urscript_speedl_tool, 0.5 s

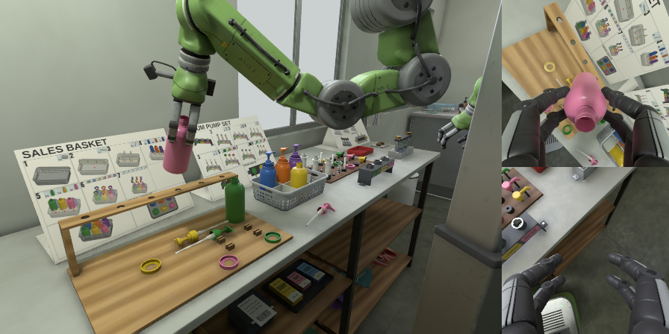R 821 254 1086, 1 88 47, 100 0 -3, 64, tips 19 -40 146, 18 40 146, -18 40 146, -18 -40 146. L -158 118 617, -29 92 27, -13 -31 94, 43, tips 19 30 146, 18 -30 146, -18 -30 146, -18 30 146. Base. Camera 1276, 0 31 95, 100 0 0

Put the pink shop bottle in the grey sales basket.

speedl(in_tool([0.000, -0.001, 0.000, 0.00, 0.00, 0.00]), a=5) # right
rq_move(123) # right
set_thumb([0.000, 0.000, 0.000]) # right
set_index([0.000, 0.000, 0.000]) # right
set_middle([0.000, 0.000, 0.000]) # right
set_ring([0.000, 0.000, 0.000]) # right
speedl(in_tool([-0.008, 0.227, 0.074, -0.05, 0.05, 0.07]), a=5) # left
rq_move(197) # left
set_thumb([0.000, 0.000, 0.000]) # left
set_index([0.000, 0.000, 0.000]) # left
set_middle([0.000, 0.000, 0.000]) # left
set_ring([0.000, 0.000, 0.000]) # left
set_base([0.000, 0.000, 0.000])
